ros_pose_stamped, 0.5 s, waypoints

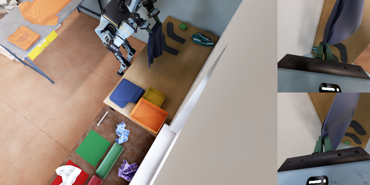R 500 -131 512, 64 23 -73, -77 16 -62, 7. L 503 8 512, 65 -4 -76, -76 -8 -65, 6. Base. Camera 1010 -1122 1725, -23 32 -92, 86 52 -3
right_pose: {position: {x: 0.4999, y: -0.1310, z: 0.5117}, orientation: {x: -0.632, y: 0.683, z: -0.141, w: 0.336}}
right_gripper: {position: 0.0068}
left_pose: {position: {x: 0.5030, y: 0.0076, z: 0.5120}, orientation: {x: -0.683, y: 0.642, z: -0.269, w: 0.221}}
left_gripper: {position: 0.0062}
base: {forward: 0.0000, left: 0.0000, turn_left: 0.000}

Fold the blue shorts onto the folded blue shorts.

right_pose: {position: {x: 0.4996, y: -0.1316, z: 0.5122}, orientation: {x: -0.633, y: 0.683, z: -0.142, w: 0.336}}
right_gripper: {position: 0.0057}
left_pose: {position: {x: 0.5027, y: 0.0077, z: 0.5124}, orientation: {x: -0.684, y: 0.641, z: -0.269, w: 0.222}}
left_gripper: {position: 0.0044}
base: {forward: -0.0058, left: -0.0654, turn_left: 0.021}
